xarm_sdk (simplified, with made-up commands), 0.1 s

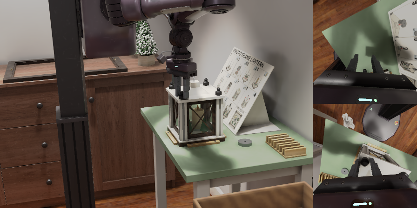R 286 -115 200, 0 0 -100, -48 88 0, 31. L 370 227 132, 0 0 -100, 89 -46 0, 38. Base. Camera -124 -1646 682, 19 93 -31, 98 -21 -4
right.set_servo_cartesian([286.3, -115.3, 199.6, -179.8, 0.0, -151.6])
right.set_gripper_position(238)
left.set_servo_cartesian([369.7, 227.5, 132.5, -179.9, -0.2, 62.8])
left.set_gripper_position(293)
base.move(0.0, 0.0, 0.0)

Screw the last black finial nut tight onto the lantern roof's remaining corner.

right.set_servo_cartesian([285.6, -115.3, 199.1, -179.8, -0.1, -149.6])
right.set_gripper_position(292)
left.set_servo_cartesian([369.7, 227.3, 132.5, -179.9, -0.2, 62.8])
base.move(0.1, -0.1, 0.0)
